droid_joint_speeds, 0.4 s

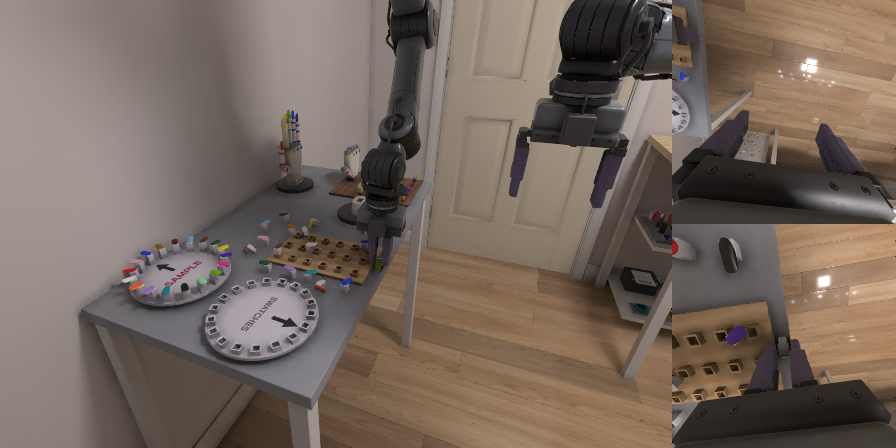R joints -42 -7 -7 94 16 -52 -14, 106 -181 24, 0 0 -100, -4 100 0, 20. L joints -3 32 -66 130 45 -103 25, 202 100 264, 0 0 -100, 0 100 0, 94. Torso joints 742. Base. Camera 772 13 477, -81 -36 -47, -40 92 -2

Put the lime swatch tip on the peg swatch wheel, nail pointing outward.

[0.00, 0.00, 0.00, 0.00, 0.00, 0.00, 0.00, 1.00, 0.00, 0.00, 0.00, 0.00, 0.00, 0.00, 0.00, 0.00, 0.000, 0.000, 0.000, 0.000]
